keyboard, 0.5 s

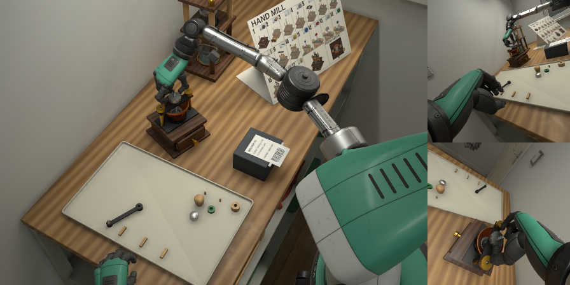R -128 985 964, -1 100 1, -75 0 -66, 24, tips 16 19 106, 17 73 107, 6 43 74, -10 40 66, -21 39 59. L -202 1036 453, 13 83 54, 20 51 -84, 16, tips 15 -32 124, 21 -62 125, 4 -62 125, -13 -63 122, -28 -65 109. Base. Camera 2004, -1 78 63, 100 1 0

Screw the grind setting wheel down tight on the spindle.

R> x4 thumb -1 -3 0 index 0 -4 0
